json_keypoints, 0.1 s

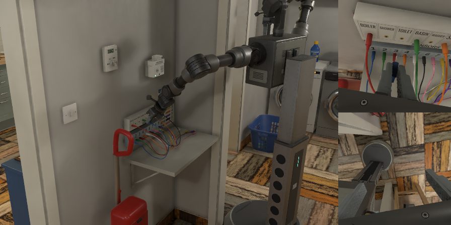R 279 -250 666, 0 0 -100, 34 -94 0, 110. L 445 659 229, 63 9 -77, 15 -99 1, 11. Base. Camera -1038 1892 966, 69 -65 -34, -68 -73 0
{"right": {"points": [278.9, -250.2, 785.8, 256.7, -189.4, 665.6, 301.3, -311.5, 666.0]}, "left": {"points": [369.6, 648.5, 321.4, 447.6, 644.1, 229.1, 443.1, 674.3, 228.9]}, "base": [0.0, 0.0, 0.000]}

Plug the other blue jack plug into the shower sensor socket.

{"right": {"points": [279.7, -249.9, 785.7, 257.4, -189.1, 665.5, 302.0, -311.2, 665.9]}, "left": {"points": [396.4, 665.8, 308.7, 472.5, 675.6, 215.9, 467.4, 695.0, 215.9]}}
